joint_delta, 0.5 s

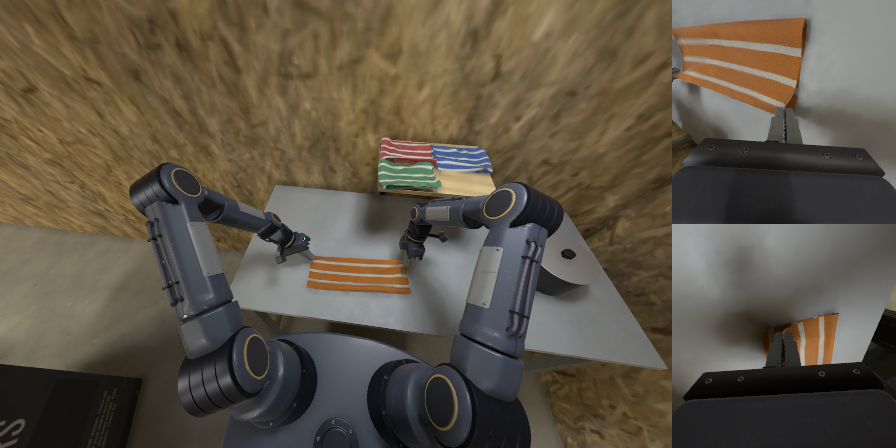R joints 5 61 1 81 -22 57 -79, 482 -193 33, -30 5 -95, -95 -7 29, 2. L joints 23 53 8 101 13 29 -26, 460 169 32, 4 -54 -84, -6 84 -54, 2. Torso joints 584. Base. Head 8 52. Camera 49 11 791, 61 9 -79, 14 -99 0

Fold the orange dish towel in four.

R502523500471501515496498 L502515499485499499497499 B500500500 E499500
